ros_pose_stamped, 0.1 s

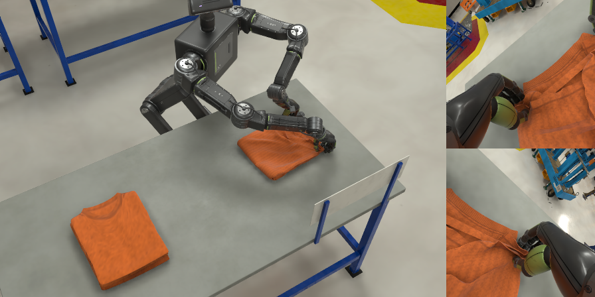R 640 -81 18, -6 -12 -99, 43 89 -13, 15, tips 15 34 123, 21 64 125, 4 63 125, -12 60 122, -28 62 110. L 446 5 18, -7 -13 -99, -46 -87 15, 18, tips 15 -32 123, 21 -63 125, 4 -66 124, -13 -63 122, -28 -65 109. Base. Camera 1007 -1514 1721, -33 55 -77, 86 51 -1
right_pose: {position: {x: 0.6403, y: -0.0812, z: 0.0184}, orientation: {x: -0.222, y: -0.973, z: 0.066, w: 0.013}}
right_gripper: {position: 0.0145}
right_thumb: {thumb_x: 0.0154, thumb_y: 0.0341, thumb_z: 0.1232}
right_index: {index_x: 0.0207, index_y: 0.0639, index_z: 0.1254}
right_middle: {middle_x: 0.0038, middle_y: 0.0635, middle_z: 0.1251}
right_ring: {ring_x: -0.0124, ring_y: 0.0601, ring_z: 0.1218}
right_little: {little_x: -0.0280, little_y: 0.0625, little_z: 0.1096}
left_pose: {position: {x: 0.4455, y: 0.0052, z: 0.0177}, orientation: {x: 0.968, y: -0.240, z: -0.017, w: 0.071}}
left_gripper: {position: 0.0179}
left_thumb: {thumb_x: 0.0154, thumb_y: -0.0316, thumb_z: 0.1230}
left_index: {index_x: 0.0210, index_y: -0.0630, index_z: 0.1245}
left_middle: {middle_x: 0.0039, middle_y: -0.0660, middle_z: 0.1244}
left_ring: {ring_x: -0.0125, ring_y: -0.0631, ring_z: 0.1219}
left_little: {little_x: -0.0279, little_y: -0.0651, little_z: 0.1094}
base: {forward: 0.0000, left: 0.0000, turn_left: 0.000}

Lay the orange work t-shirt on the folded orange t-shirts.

right_pose: {position: {x: 0.6392, y: -0.0840, z: 0.0152}, orientation: {x: -0.222, y: -0.972, z: 0.072, w: 0.015}}
right_gripper: {position: 0.0175}
right_thumb: {thumb_x: 0.0154, thumb_y: 0.0311, thumb_z: 0.1242}
right_index: {index_x: 0.0207, index_y: 0.0631, index_z: 0.1260}
right_ring: {ring_x: -0.0124, ring_y: 0.0581, ring_z: 0.1218}
right_little: {little_x: -0.0280, little_y: 0.0605, little_z: 0.1096}
left_pose: {position: {x: 0.4445, y: 0.0038, z: 0.0157}, orientation: {x: 0.968, y: -0.240, z: -0.021, w: 0.074}}
left_gripper: {position: 0.0000}
left_thumb: {thumb_x: 0.0179, thumb_y: -0.0512, thumb_z: 0.1160}
left_index: {index_x: 0.0200, index_y: -0.0530, index_z: 0.1214}
left_middle: {middle_x: 0.0039, middle_y: -0.0600, middle_z: 0.1234}
left_ring: {ring_x: -0.0125, ring_y: -0.0611, ring_z: 0.1219}
left_little: {little_x: -0.0279, little_y: -0.0631, little_z: 0.1094}
base: {forward: 0.0001, left: 0.0001, turn_left: 0.000}
